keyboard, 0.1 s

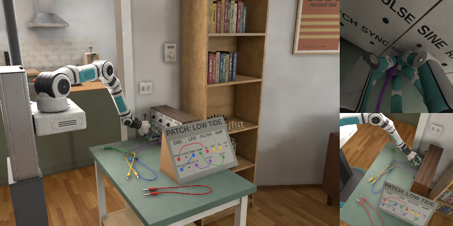R -99 666 1855, 72 56 41, 32 25 -91, 21, tips 0 -14 147, 15 -5 147, 10 13 147, -15 21 146, -24 -10 147. Base. Camera 735, 0 27 96, 100 1 0

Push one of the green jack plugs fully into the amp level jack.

> x1 ring 0 -1 -1 little -1 1 0
